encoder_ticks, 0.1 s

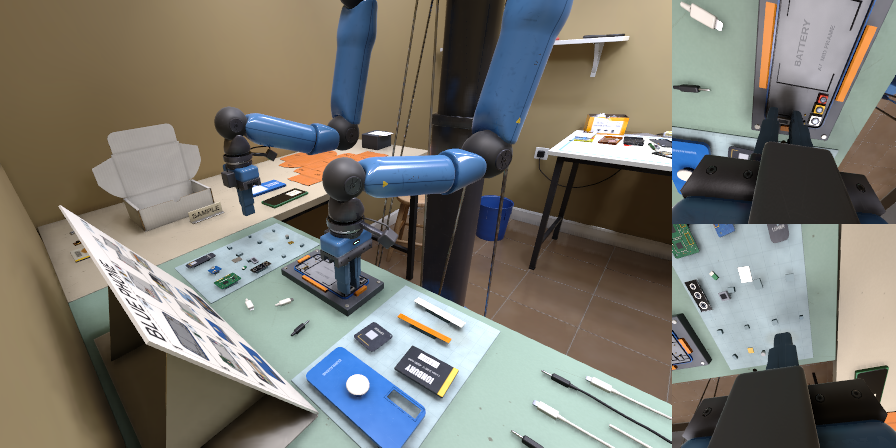R joints 12 5 105 0 -110 -12, 451 -294 902, 0 0 -100, 0 -100 0, 0. L joints -22 7 91 0 -98 -68, 452 66 839, 0 0 -100, -100 1 0, 17. Torso joints 747. Base. Camera 834 442 1252, -61 -64 -46, -70 71 -6
2185,2104,3240,2049,800,1914,0,1798,2126,3084,2049,936,1269,17,747,0,0,2048

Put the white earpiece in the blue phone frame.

2185,2104,3240,2049,800,1914,0,1798,2127,3083,2049,936,1269,32,747,0,0,2048
